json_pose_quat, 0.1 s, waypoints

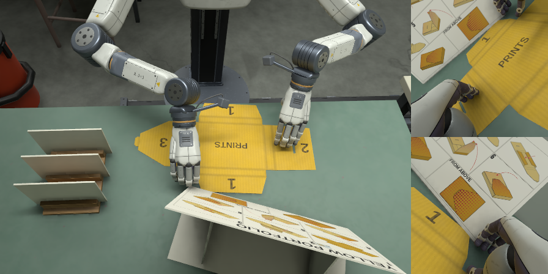R 704 -98 21, 24 0 -97, 97 3 24, 33, tips 15 22 124, 21 71 125, 4 70 125, -12 71 122, -27 73 109. L 560 171 21, -8 3 -100, -95 29 8, 96, tips 15 12 123, 21 -106 124, 4 -107 125, -13 -107 121, -28 -104 102. Camera 1067 -108 832, -50 5 -86, 5 100 3
{"right": {"position": [0.704, -0.098, 0.021], "rotation": [0.085, 0.690, 0.714, 0.083], "gripper": 0.033, "thumb": [0.015, 0.022, 0.124], "index": [0.021, 0.071, 0.125], "middle": [0.004, 0.070, 0.125], "ring": [-0.012, 0.071, 0.122], "little": [-0.027, 0.073, 0.109]}, "left": {"position": [0.560, 0.171, 0.021], "rotation": [0.024, 0.593, -0.804, -0.034], "gripper": 0.096, "thumb": [0.015, 0.012, 0.123], "index": [0.021, -0.106, 0.124], "middle": [0.004, -0.107, 0.125], "ring": [-0.013, -0.107, 0.121], "little": [-0.028, -0.104, 0.102]}}

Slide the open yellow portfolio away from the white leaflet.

{"right": {"position": [0.699, -0.104, 0.034], "rotation": [0.062, 0.699, 0.707, 0.090], "gripper": 0.035, "thumb": [0.015, 0.021, 0.124], "ring": [-0.012, 0.070, 0.122]}, "left": {"position": [0.562, 0.168, 0.042], "index": [0.021, -0.105, 0.124], "middle": [0.004, -0.106, 0.126]}}
